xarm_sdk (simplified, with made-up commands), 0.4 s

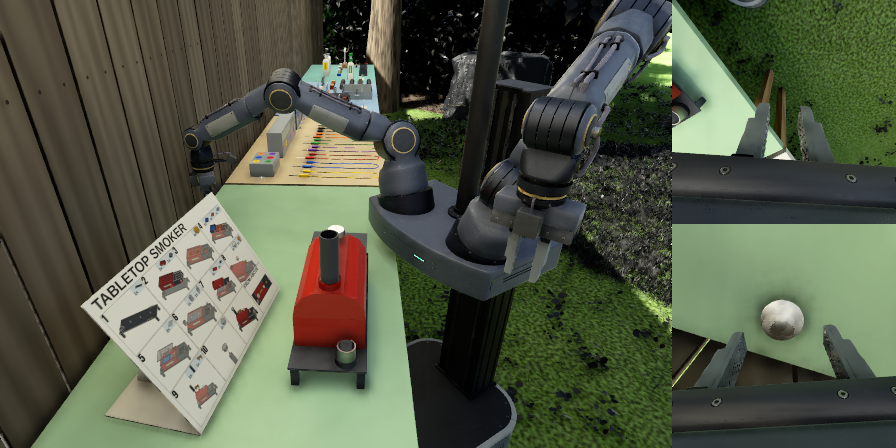R 529 -540 82, 0 1 -100, 14 99 1, 72. L 273 389 298, 0 0 -100, -34 94 0, 26. Base. Camera 791 708 675, -44 -76 -48, -86 51 -1
right.set_servo_cartesian([529.3, -540.1, 82.0, 179.7, -0.3, 171.9])
right.set_gripper_position(555)
left.set_servo_cartesian([272.9, 388.7, 297.7, 180.0, 0.2, -159.9])
left.set_gripper_position(201)
base.move(0.0, 0.0, 0.0)

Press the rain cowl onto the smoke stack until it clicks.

right.set_servo_cartesian([531.6, -545.1, 58.7, 180.0, 0.0, 171.5])
left.set_servo_cartesian([272.7, 389.2, 297.6, 179.9, 0.2, -159.9])
base.move(0.1, 0.1, 0.0)
